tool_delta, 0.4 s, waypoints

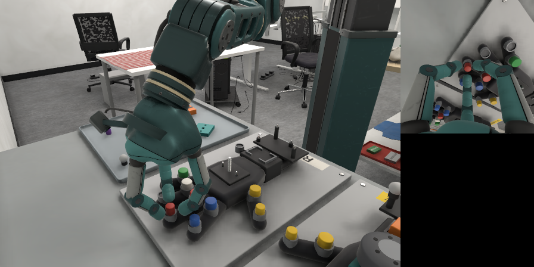R -50 270 297, 0 100 0, 73 0 69, 24, tips 0 -20 152, 18 10 153, -18 10 153. Base. Camera 332, -1 47 88, 100 3 0

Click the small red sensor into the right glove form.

R501500488500500500501t500500500i500501500m500500500 B500500500
